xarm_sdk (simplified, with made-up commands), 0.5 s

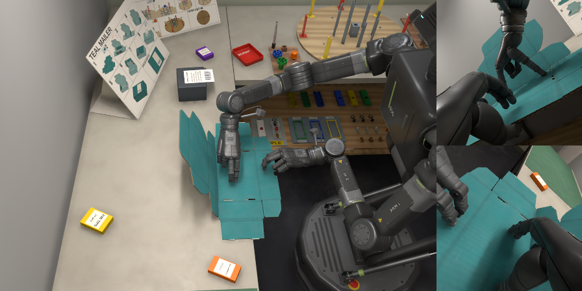R 579 -24 776, 1 2 -100, 4 100 2, 96, tips 15 -10 124, 24 104 125, 7 103 125, -10 40 66, -21 39 60. L 454 -16 770, 70 9 -71, -70 -9 -71, 29, tips 15 -25 124, 23 -68 125, 6 -68 125, -10 -40 66, -21 -39 59. Base. Camera 703 887 1922, -5 -66 -75, -100 5 2
right.set_servo_cartesian([579.2, -24.2, 775.9, 178.7, 0.7, 177.8])
right.set_gripper_position(850)
right.move_thumb(15.1, -10.3, 123.6)
right.move_index(24.0, 104.3, 124.7)
right.move_middle(6.6, 103.5, 125.5)
right.move_ring(-9.7, 40.0, 66.3)
right.move_little(-21.3, 38.8, 59.9)
left.set_servo_cartesian([454.0, -16.3, 769.7, -135.0, 0.1, -82.6])
left.set_gripper_position(255)
left.move_thumb(15.0, -24.7, 124.4)
left.move_index(23.3, -68.4, 125.5)
left.move_middle(6.2, -68.5, 125.3)
left.move_ring(-10.0, -40.1, 65.9)
left.move_little(-21.5, -39.0, 59.5)
base.move(0.0, 0.0, 0.0)

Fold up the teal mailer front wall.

right.set_servo_cartesian([577.8, -26.0, 763.5, 180.8, 0.2, 177.8])
right.move_thumb(15.2, -10.1, 123.8)
right.move_index(24.0, 104.1, 124.7)
right.move_middle(4.8, 107.3, 126.7)
right.move_ring(-10.2, 39.5, 66.7)
right.move_little(-21.2, 39.3, 60.4)
left.set_servo_cartesian([457.2, -14.9, 783.1, -135.2, 0.1, -82.5])
left.set_gripper_position(237)
left.move_thumb(14.9, -26.9, 123.7)
left.move_index(23.3, -68.6, 125.5)
left.move_middle(6.2, -68.3, 125.8)
left.move_ring(-10.1, -40.3, 65.3)
left.move_little(-21.2, -39.0, 59.5)
base.move(0.2, 0.0, 0.0)
